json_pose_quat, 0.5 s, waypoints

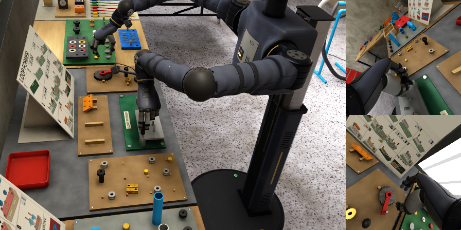R 621 -367 112, 0 0 -100, 99 16 0, 42, tips 15 18 124, 24 75 125, 6 75 125, -10 40 66, -21 39 60. L 520 133 96, 1 4 -100, -1 -100 -4, 17, tips 15 -30 124, 24 -61 126, 6 -63 125, -10 -43 56, -22 -42 51. Base. Camera 685 1109 890, -21 -77 -60, -97 21 8
{"right": {"position": [0.621, -0.367, 0.112], "rotation": [0.001, 0.649, 0.761, 0.001], "gripper": 0.042, "thumb": [0.015, 0.018, 0.124], "index": [0.024, 0.075, 0.125], "middle": [0.006, 0.075, 0.125], "ring": [-0.010, 0.040, 0.066], "little": [-0.021, 0.039, 0.060]}, "left": {"position": [0.520, 0.133, 0.096], "rotation": [0.022, -1.000, 0.006, -0.003], "gripper": 0.017, "thumb": [0.015, -0.030, 0.124], "index": [0.024, -0.061, 0.126], "middle": [0.006, -0.063, 0.125], "ring": [-0.010, -0.043, 0.056], "little": [-0.022, -0.042, 0.051]}, "base": [0.000, 0.000, 0.000]}

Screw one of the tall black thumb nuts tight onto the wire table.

{"right": {"position": [0.620, -0.367, 0.112], "gripper": 0.041, "middle": [0.006, 0.076, 0.125], "ring": [-0.010, 0.041, 0.065]}, "left": {"position": [0.520, 0.132, 0.090], "rotation": [0.025, -1.000, 0.006, 0.000], "gripper": 0.002, "thumb": [0.018, -0.051, 0.117], "index": [0.022, -0.050, 0.122], "middle": [0.006, -0.052, 0.120], "ring": [-0.011, -0.043, 0.055], "little": [-0.021, -0.042, 0.051]}}
